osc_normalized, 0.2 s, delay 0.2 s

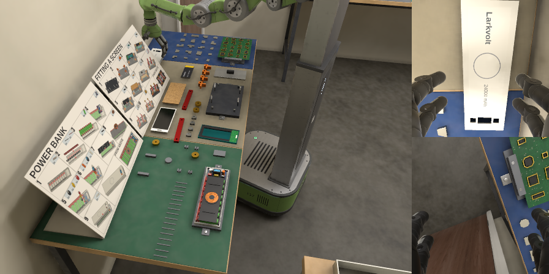R 447 -335 138, 0 0 -100, 0 100 0, 126, tips 18 -74 147, 18 74 147, -18 74 147, -18 -74 147. L 645 183 62, 0 0 -100, 95 31 0, 89, tips 18 52 147, 18 -52 147, -18 -53 147, -18 53 147. Base. Camera -332 1334 899, 36 -62 -69, -86 -51 1

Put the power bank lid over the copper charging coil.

[0.000, 0.000, 0.000, 0.000, 0.000, 0.000, -1.00, 0.000, 0.000, 0.000, 0.000, 0.000, 0.000, 0.000, 0.000, 0.000, 0.000, 0.000, 0.000, 0.020, 0.015, -0.096, 0.000, 0.000, 0.000, -0.41, 0.000, 0.000, 0.000, 0.000, 0.000, 0.000, 0.000, 0.000, 0.000, 0.000, 0.000, 0.000, 0.000, 0.000, 0.000]
